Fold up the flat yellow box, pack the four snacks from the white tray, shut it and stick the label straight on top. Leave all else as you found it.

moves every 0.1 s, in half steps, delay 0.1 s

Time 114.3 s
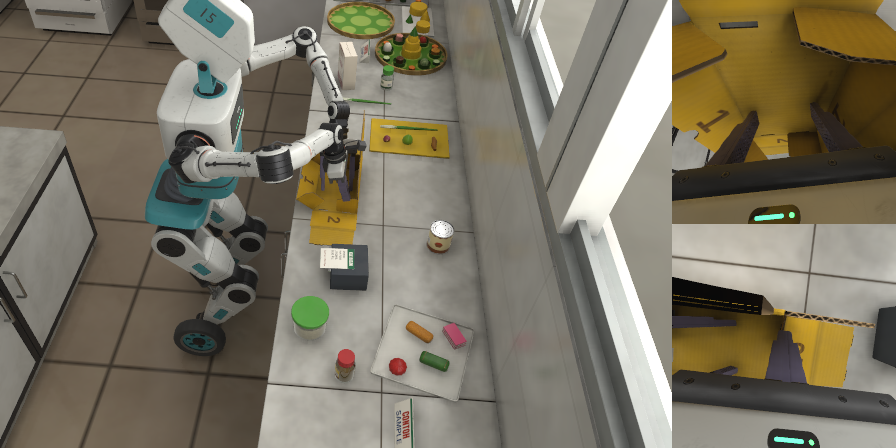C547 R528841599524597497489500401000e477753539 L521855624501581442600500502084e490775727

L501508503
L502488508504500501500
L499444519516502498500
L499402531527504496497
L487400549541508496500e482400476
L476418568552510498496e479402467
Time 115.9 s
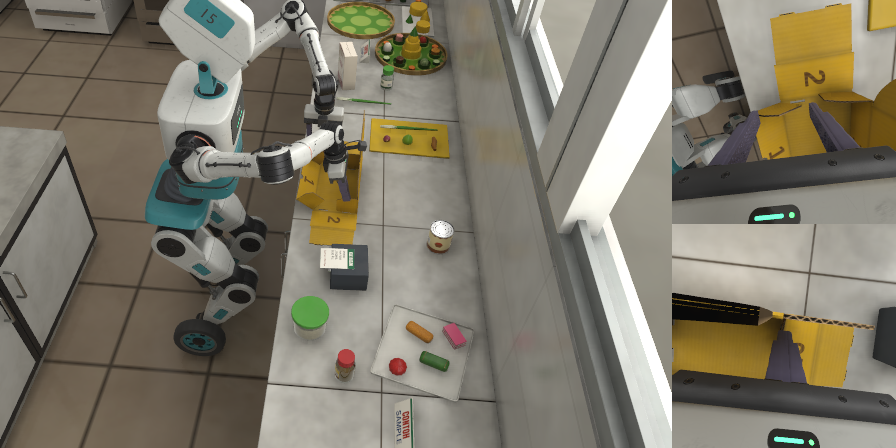C547 R529841599524597497489500401000e476753539 L508840658501600500599499489080e482748724

L541494496
L547496495
L547500495
L545504494e511504481
L544508496
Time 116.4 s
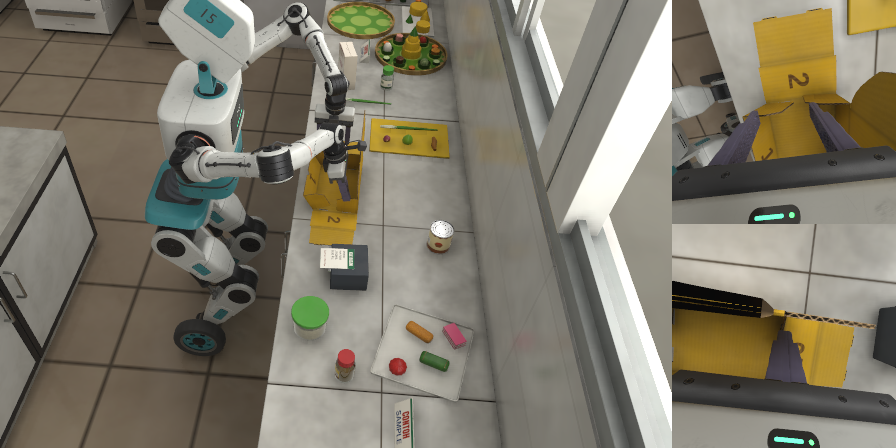C547 R529841599524597497489500401000e477753539 L518838657499600500599501489081e485751721

L539512495499500497493
L527516496
L517516497500500500486
L507516497
L503516499499500497482
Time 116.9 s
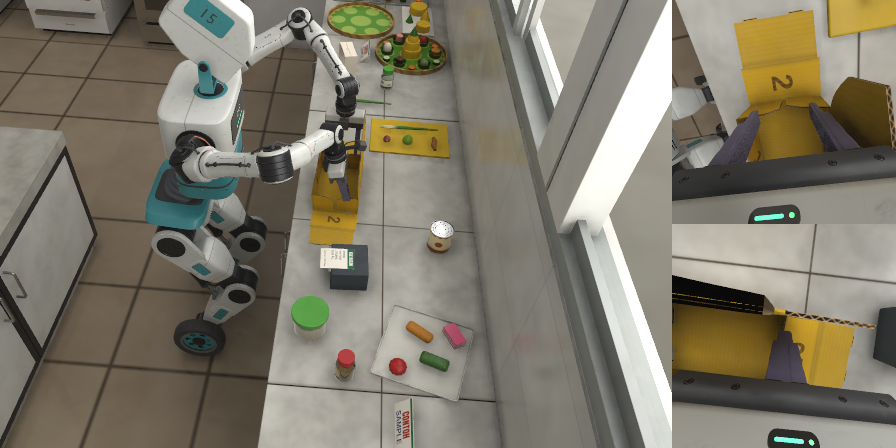C547 R529841599524597498489500401000e477753539 L526840656499600500599501489080e487753717

L503514499
L500516500
hold
hold
R507496497
R504482491
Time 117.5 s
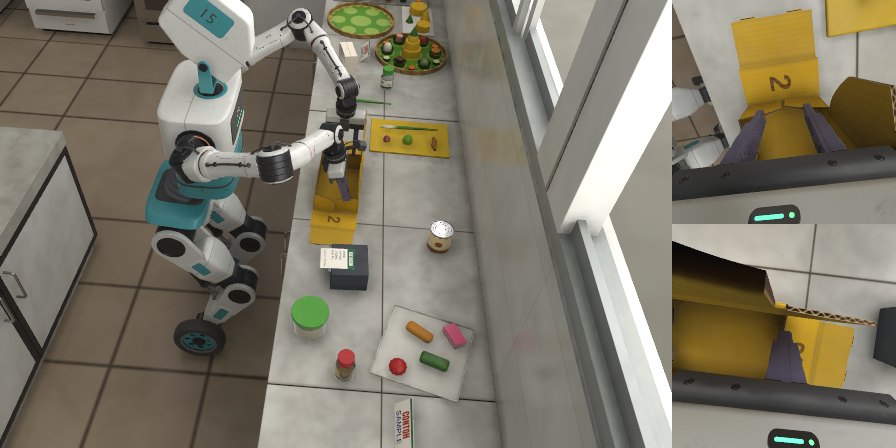C547 R529841599524597498489500401000e477753539 L526841656501600500599499489062e488753717

R494476455500500507500 L497516501
R480480415502500516500
R473488396502500518500e454508428
R471496396501500520500e452510435
R466510400501500520500e457518442
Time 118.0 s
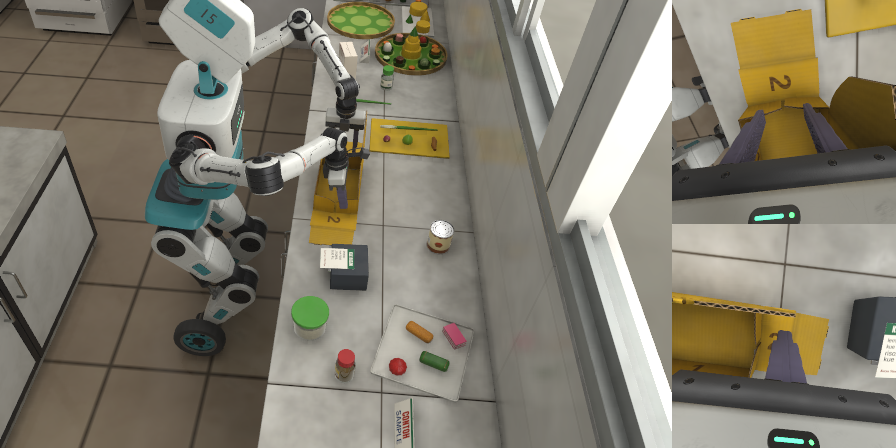C547 R525836583515599499489500401000e469754527 L526841656501600500599499489062e487753717

R463526403501500520500e461526447
R468552418500500514500e468530457
R478572440500502507500
R486572467499500504500
R496560488
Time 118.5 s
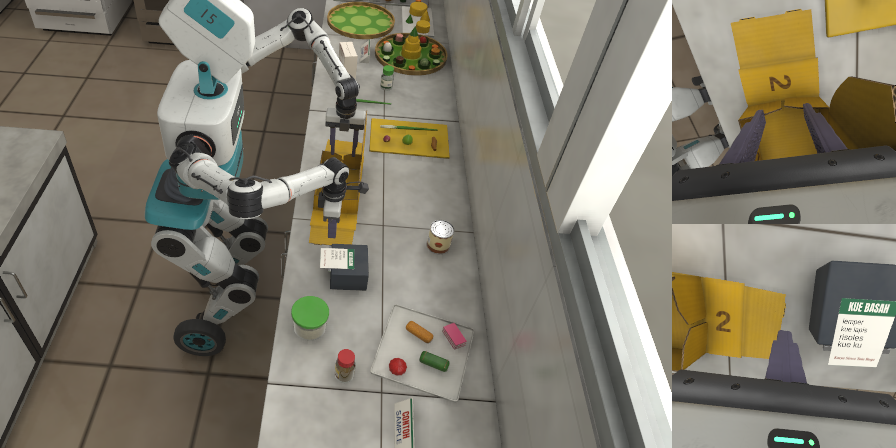C547 R516848559500600500489500401000e459763513 L526841656501600500599499489062e487753717

R500540500
R502524501
R502518501
R502518504
R502512511
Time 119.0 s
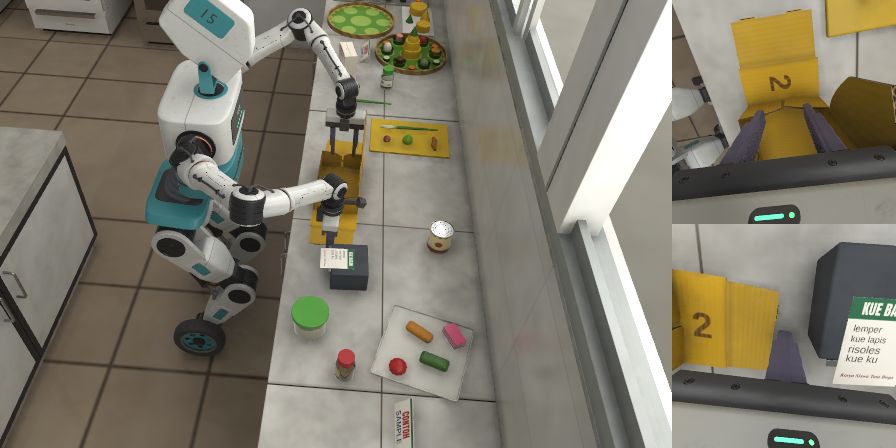C547 R515857559500600500489500401000e461766513 L526841656501600500599499489062e487753717

R503506517
R502506518
hold
hold
hold
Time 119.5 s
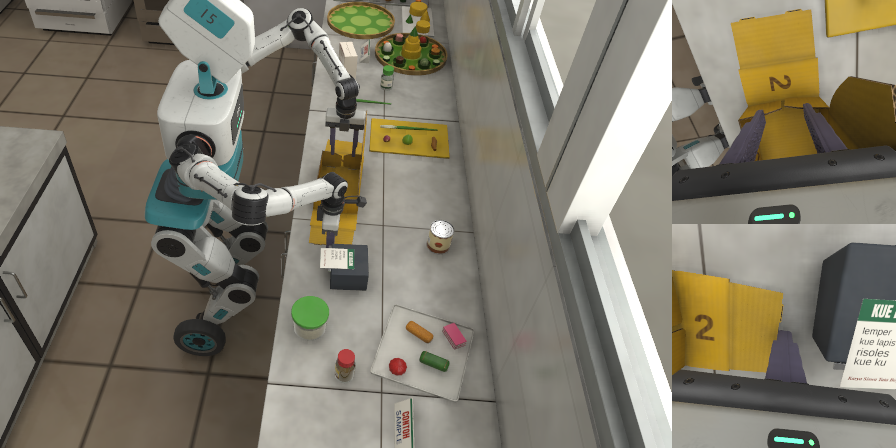C547 R516857560500600499489499401000e462766514 L526841656501600500599499489062e488753717

R502486508513500499500
R503466514521500497500
R505450518527500496500
R504448527528500497500
R504452534528500497500e475498483
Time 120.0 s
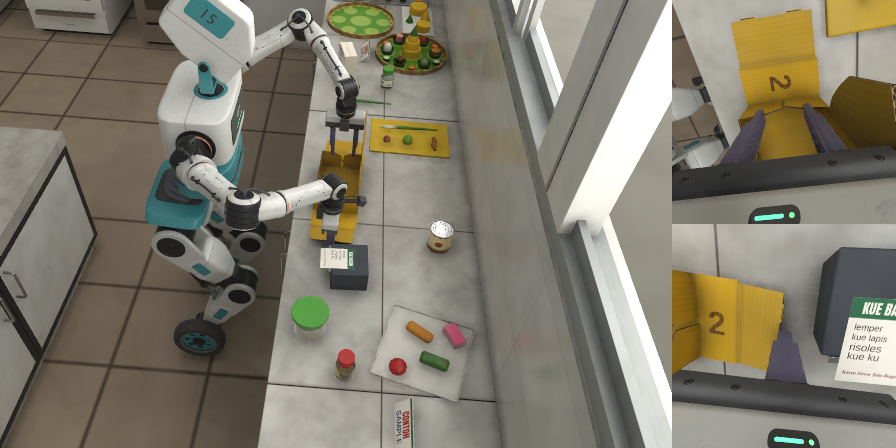C547 R516851562501599511489511401000e457767510 L526841656501600501599499489062e487753717

R505458539526500498500
R506466542518500498500
R507478543513500499500
R507496543
R505518539
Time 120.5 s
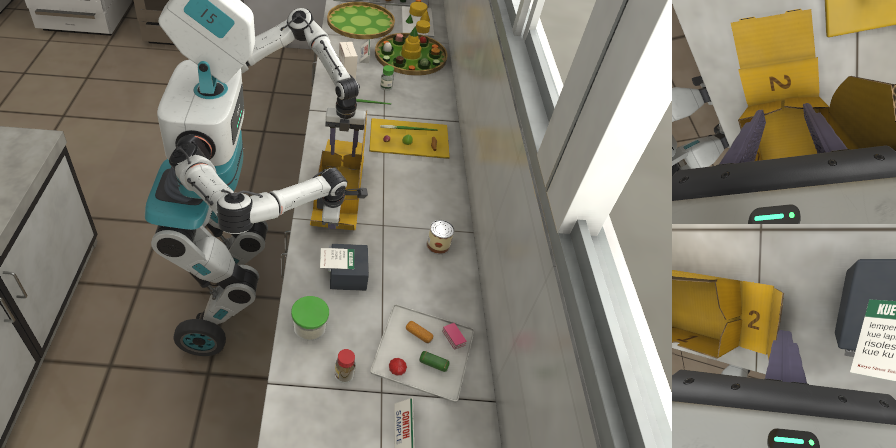C547 R517841571503596529489529405000e454766508 L526841656501600500599499489062e488753717

R504546534497500501500
R504556529493500500500
R504518529487500501500
R504478534482500502500e538462544
R506460542477500502500e542448559
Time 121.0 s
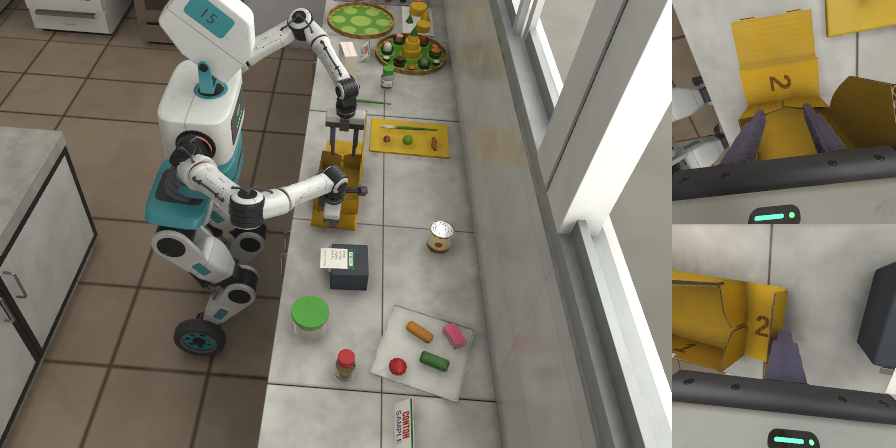C547 R518848579503597524489525404000e461766514 L526841656501600501599499489062e488753717

R507458548477500502500
R508462556479500503500
R508468563482500502500
R508480563487500501500
R509490559492500502500
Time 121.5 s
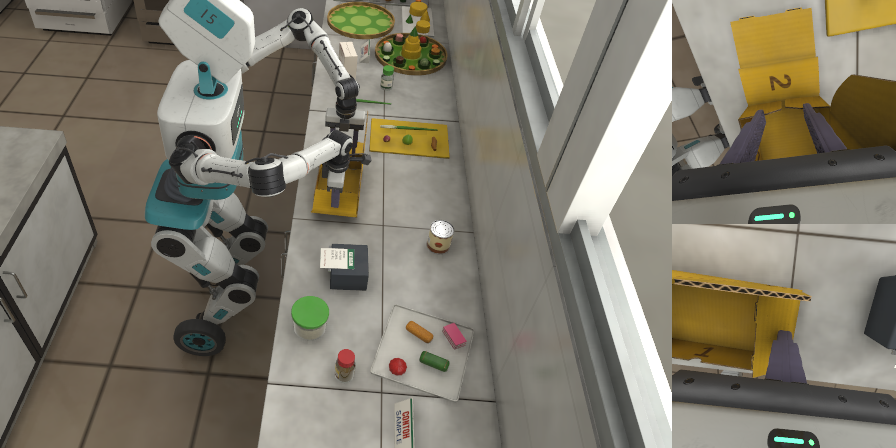C547 R519838592500600504489504401000e473755532 L526841656501600500599499489062e487753717

R507502550
R506508542498500499540e516496537
R504510519500500500540e507496519
R502510501500498500540
R502508494500498500540 L499516502501500503500
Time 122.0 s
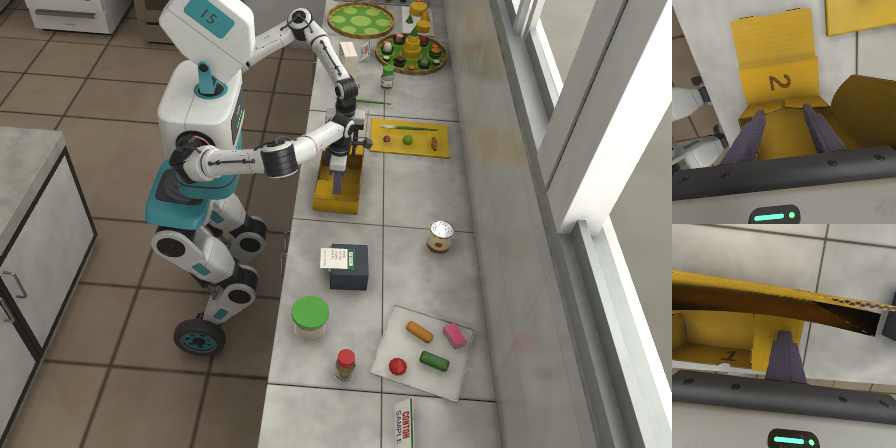C547 R520838604500600500488499401000e479753544 L526841656501600500599499489062e487753717

R501506498500500500540
R502518501502500501536
R502530501
R501530503500500500500
hold
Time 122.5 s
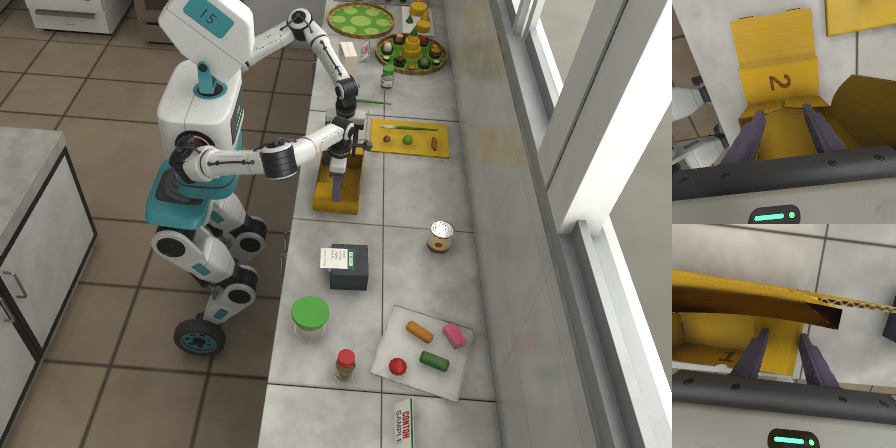C547 R520839603500600500489500401049e479754543 L526841656501600500599499489062e488753717

L499516502
R501528503
hold
R502526504506500502505
R502516501
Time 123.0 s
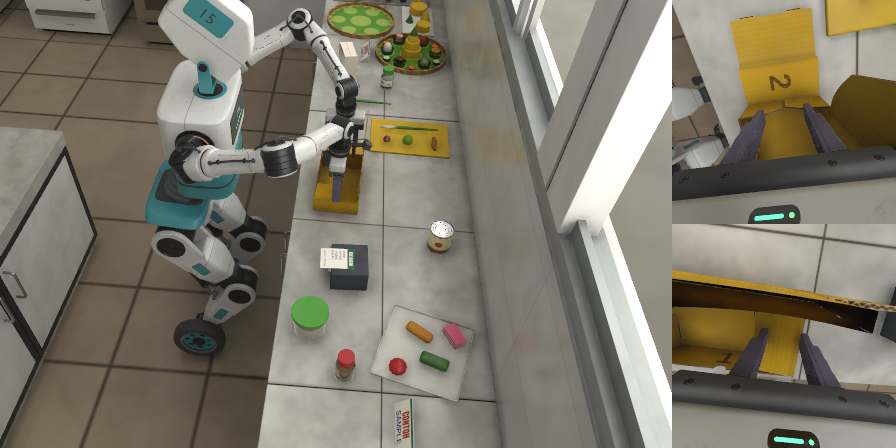C547 R520839603501600498489498401051e479753545 L526841656501600500599499489062e488753717

R502502501504500501519
R500498493
R501494488
R501498491
hold
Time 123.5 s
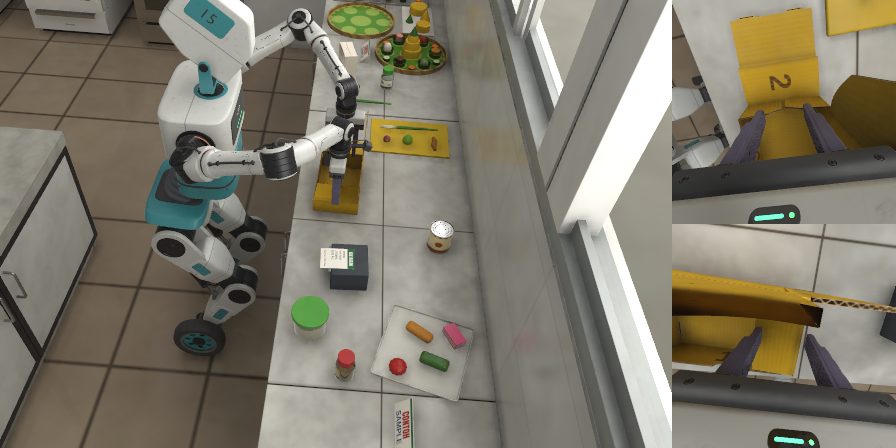C547 R520839602500600499489499401070e478754542 L526841656501600500599499489062e487753717

R503510499
R502522501500500500480
R503524507
R504524512
R503520514
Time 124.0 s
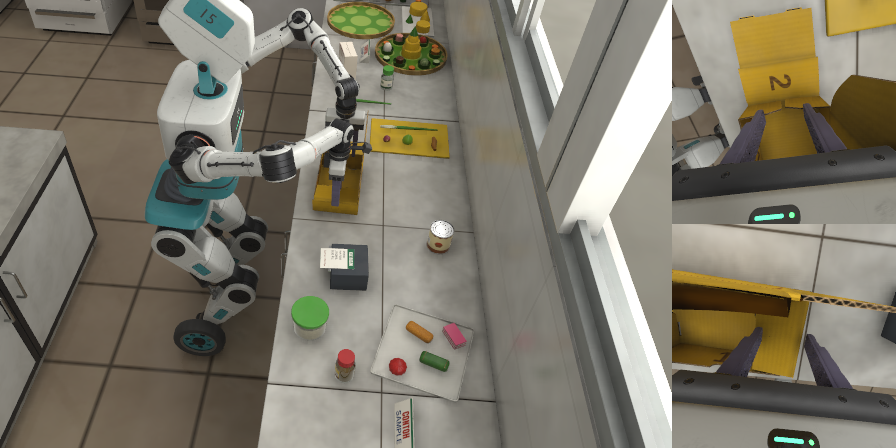C547 R520840601501600500489500401069e478754542 L526841656501600500599499489062e488753717

hold
hold
hold
hold
hold
R502520504
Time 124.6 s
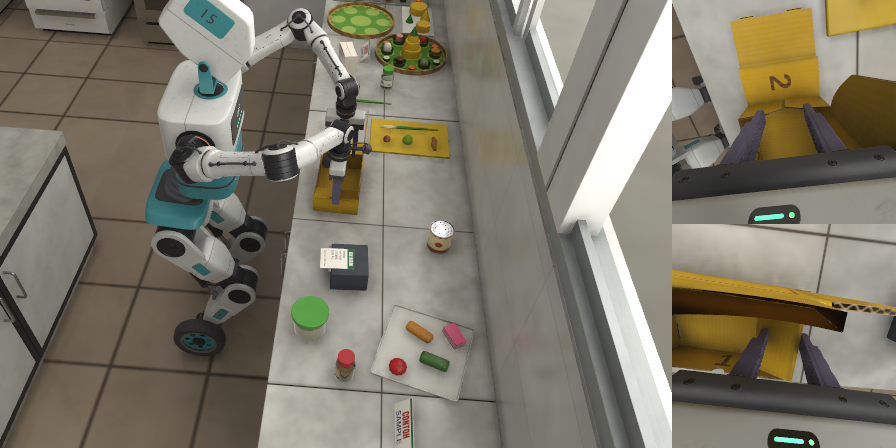C547 R520842603500600500489500401050e479755543 L526841656501600500599499489062e487753717

R502536504
R501544498
R498544492499500502492
R499536490e504510501
R500528493
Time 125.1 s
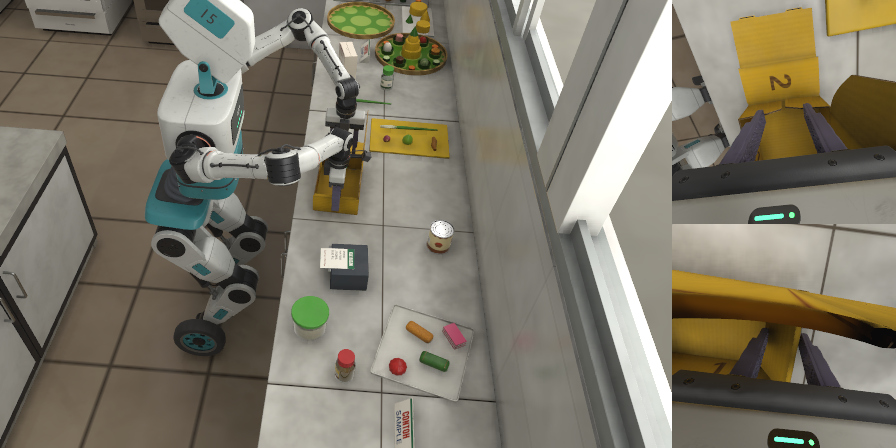C547 R520850603500600500489500401050e481759543 L526841656500600500599500489062e487753717

R501516498
hold
hold
R501502498500500500460
R501502498500500500460
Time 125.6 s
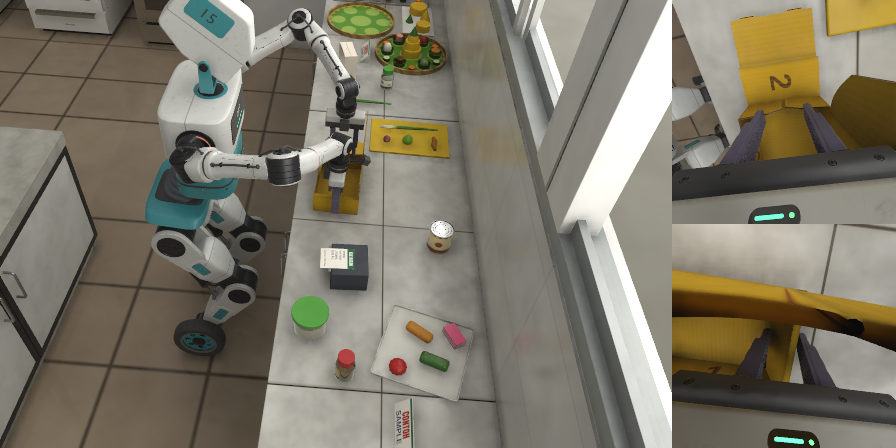C547 R520853602500600500489500401032e481760543 L526841656500600500599500489062e488753717

R503500499500500500478
hold
R503502507500500500500
R503500507510500499500
R502500504518500498500
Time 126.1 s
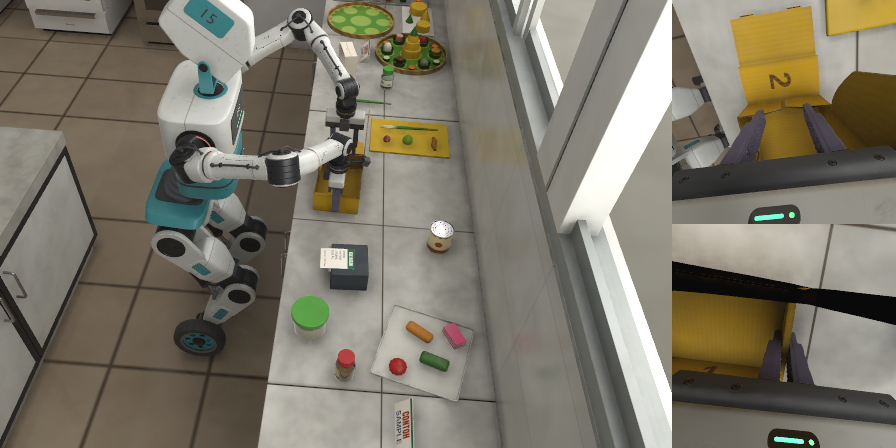C547 R520853601500600500489500401008e481760543 L526841656501600500599499489062e488753717

R502502501507500500500
R502502497494500501500
R502506494484500502500
R501508491479500503500
R501508488480500501500
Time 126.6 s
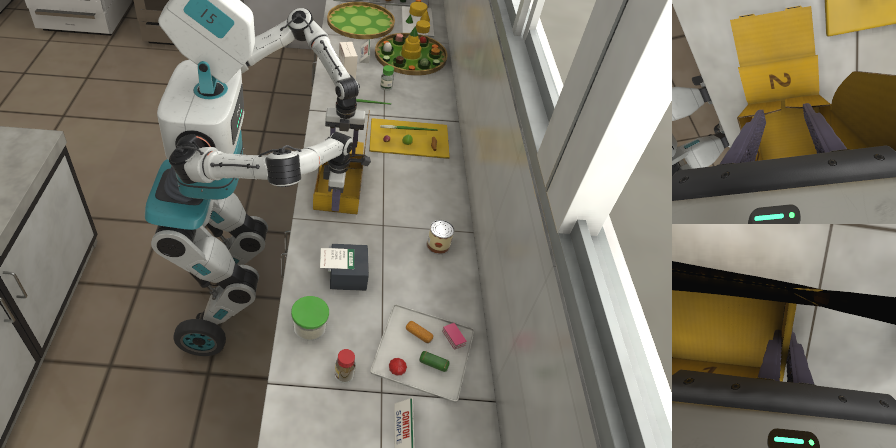C547 R520853601500600498489498401009e481760544 L526841656501600500599499489062e488753717

hold
R501510491
hold
R501508491
hold
R499512490476500503500
R501516488463500504500
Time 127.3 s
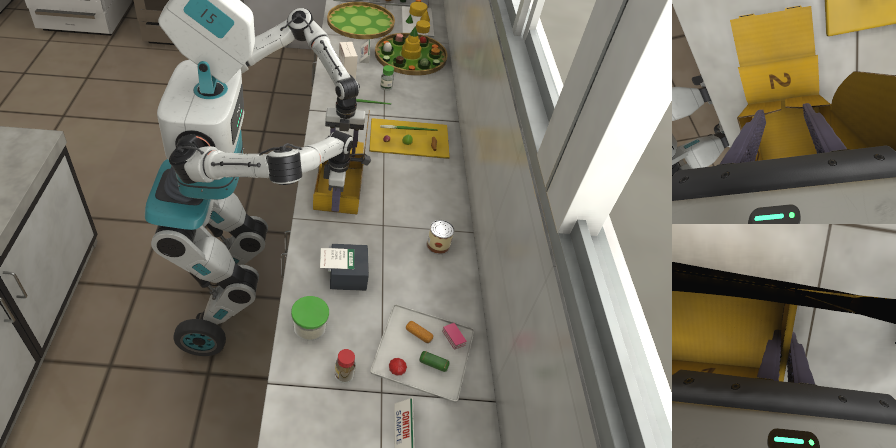C547 R520853601499600495489495401011e483759547 L526841656501600500599499489062e488753717

R499516490466500504500
R500516493479500503521
hold
hold
hold
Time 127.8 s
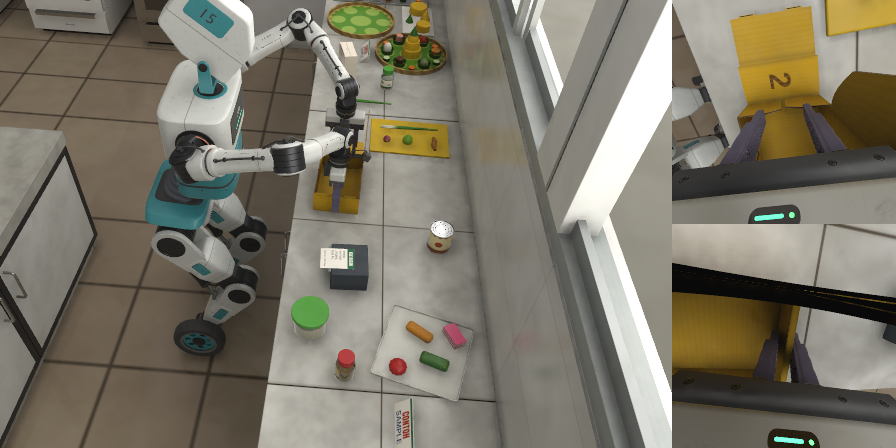C547 R520853600498599483489483402017e484759553 L526841656501600500599499489062e488753717

hold
R503500499493500500500
R503498499
R502474504513500499500
R502440511534500496500e468472428
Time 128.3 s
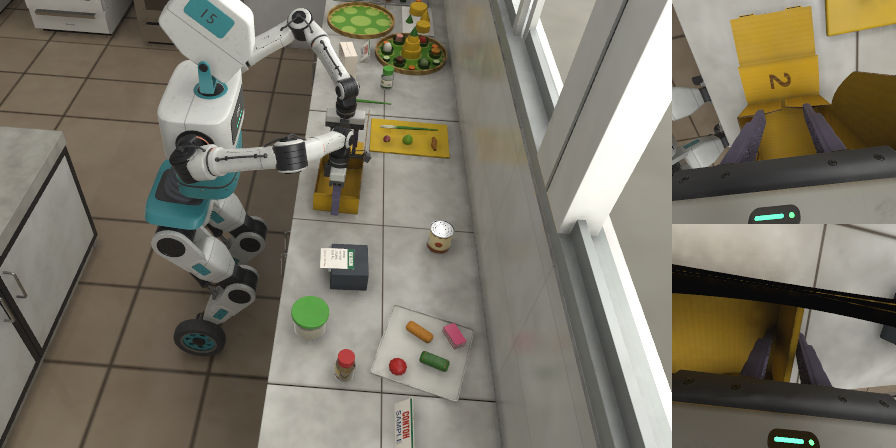C547 R520855599497598478489478403036e485759556 L526841656501600500599499489062e488753717

R506420509534500496500
R508418506521500497464
R508446503510500499500
R504480501
hold
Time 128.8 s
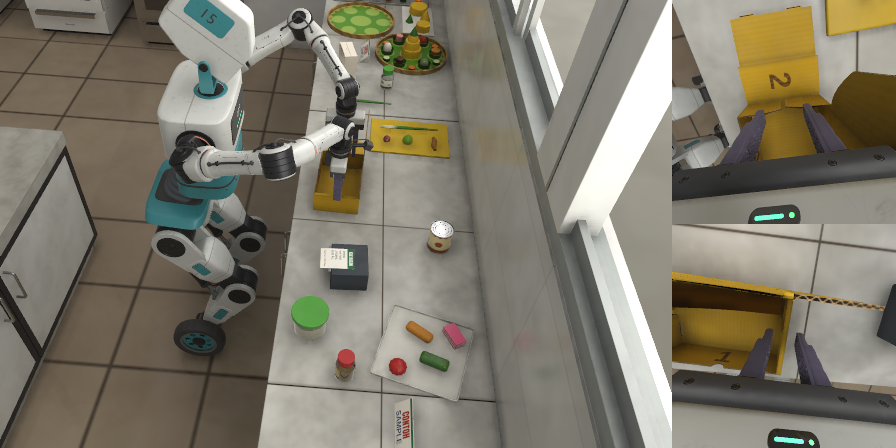C547 R521837601501600500489500401036e478753542 L526841656501600500599499489062e488753717

R502502501
hold
hold
hold
hold
R504508501
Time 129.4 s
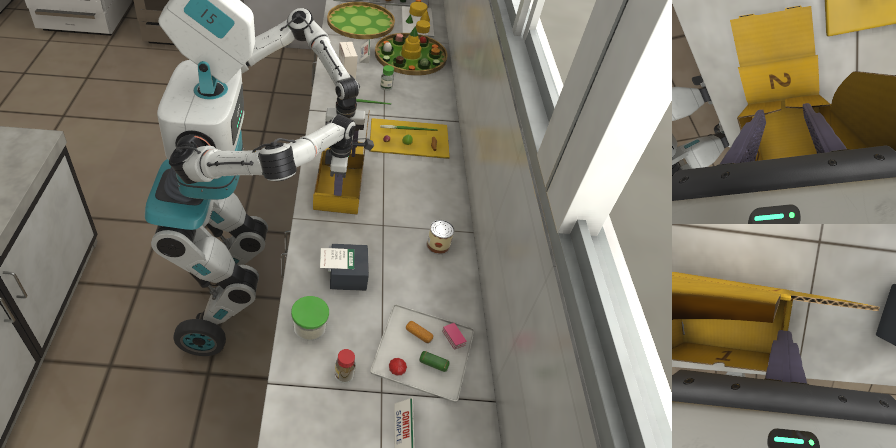C547 R521836601500600500489500401000e478753542 L526841656501600500599499489062e488753717

R509516501
R507518500
R504516498
R501524496
R502538494
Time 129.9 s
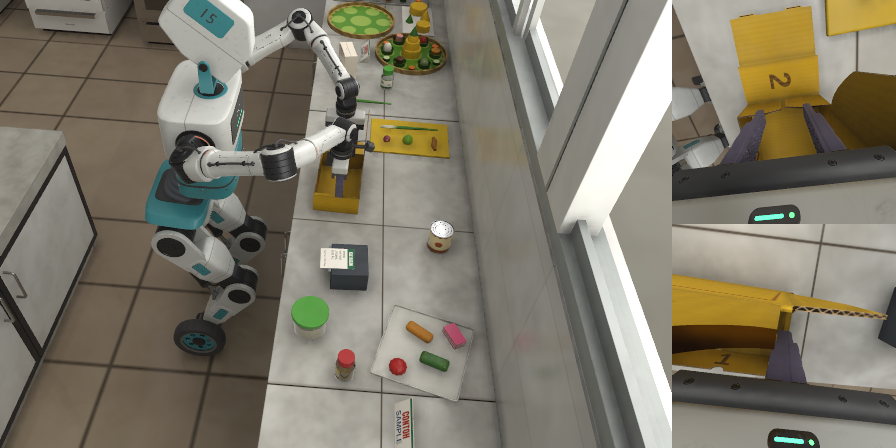C547 R522839601500600500489500401000e479754542 L526841656501600500599499489062e488753717

R502542494
hold
R501526491
R499508490
R483500496e492488497
